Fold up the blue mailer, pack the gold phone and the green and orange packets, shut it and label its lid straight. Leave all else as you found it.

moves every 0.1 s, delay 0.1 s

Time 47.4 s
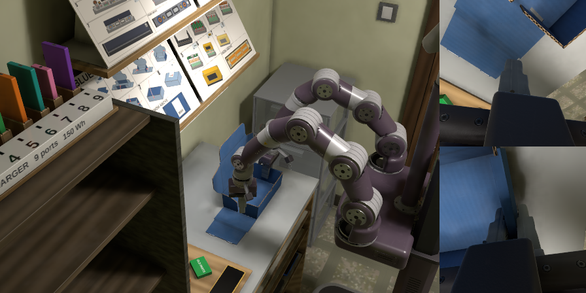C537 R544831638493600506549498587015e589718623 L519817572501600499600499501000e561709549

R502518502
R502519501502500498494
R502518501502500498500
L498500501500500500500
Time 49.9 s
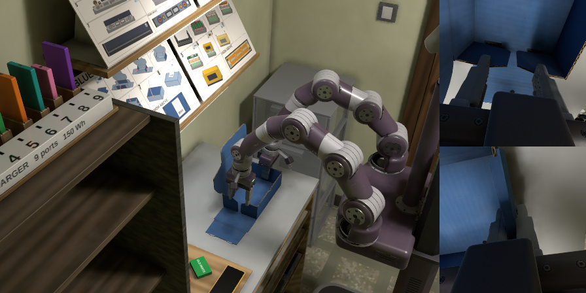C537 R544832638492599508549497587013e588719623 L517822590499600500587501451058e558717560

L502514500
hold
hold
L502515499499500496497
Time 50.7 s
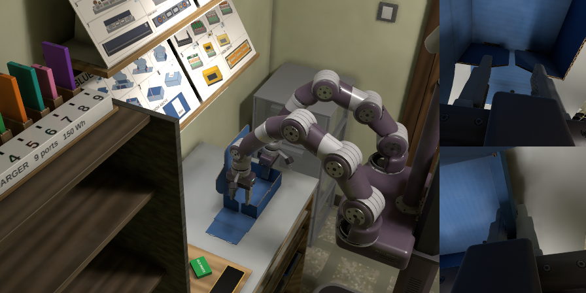C537 R544832638492599508549497587014e588719623 L518822590502600499587498451053e557718560

hold
hold
hold
hold
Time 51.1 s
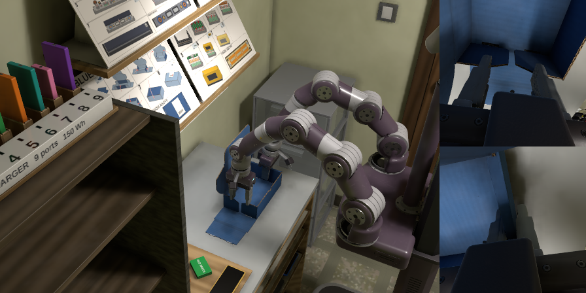C537 R545833638492599507549498587014e588720624 L518822590502600499587498451054e557718560

hold
R502511501 L502498498
R502508501501500497512 L504484497
R502507500 L502483499499500499500
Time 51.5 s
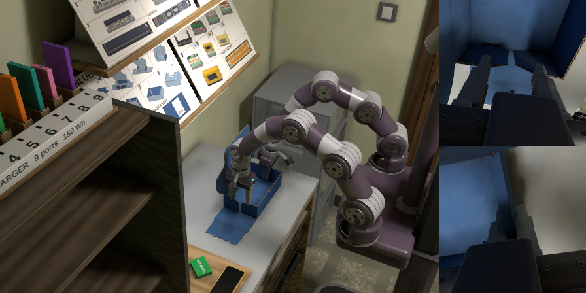C537 R545833638492599508549497587013e588720623 L519822589503600499587497451056e558717560

L501491500
R500499500501500500500
R501495499
R501481499498500500500
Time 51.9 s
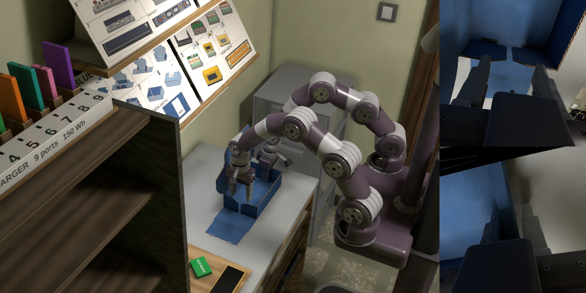C537 R544835638494600508549496587025e587721623 L518817589504600498587495451056e560715559

R501466499496500500500
R501458499
R501459499498497498500
R507475501498482495500
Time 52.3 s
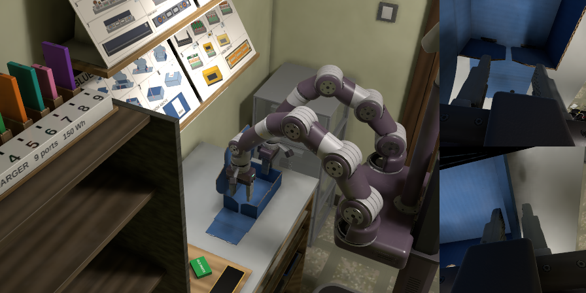C537 R545822638494600505549499587025e593713623 L519817589504600498587495451056e559714559

R511493503498466494500 L500501497500497500460
R509505502499461495500 L494501482500481501460
R506511500499465498500 L488501466500465502462
R503513498500479499500 L484502459501458503500
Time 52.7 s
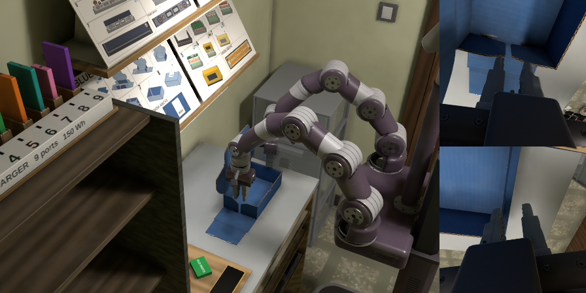C537 R548817639500600502509498600025e595710623 L518818586504600498593496463016e559714557

R502510499 L484503459500457503500
R502497500 L482506463500456502500
R500486497500505500500 L479511467500456501500
R486483483501519502500 L477514470499456500500
